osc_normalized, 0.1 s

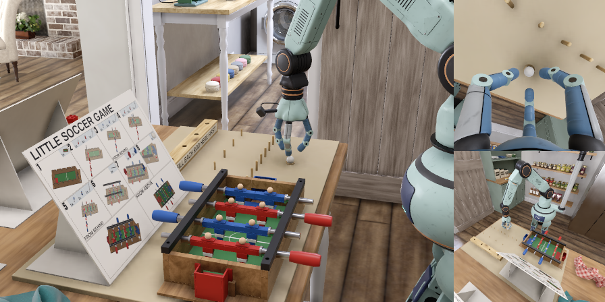R 401 -257 60, 0 1 -100, -5 -100 -1, 40, tips 0 -28 146, 24 14 147, -24 14 147. Base. Camera 190 1185 661, 25 -89 -39, -97 -26 -2

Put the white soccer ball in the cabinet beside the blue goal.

[-0.002, -0.003, -0.048, 0.000, 0.000, 0.000, 0.44, 0.000, 0.000, 0.000, 0.000, 0.000, 0.000, 0.000, 0.000, 0.000, 0.000, 0.000, 0.000]
